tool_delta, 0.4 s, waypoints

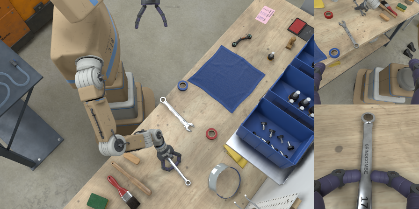R 18 1605 279, 44 71 -55, -78 0 -63, 12, tips 0 -16 129, 0 13 130. L -88 1233 918, 0 67 -74, -96 -21 -19, 126, tips 0 75 146, 0 -74 147. Camera 1609, -4 93 37, 100 5 0

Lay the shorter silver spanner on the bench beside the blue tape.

R522501478500500500488t500506496i500488493 L500500500500500500500
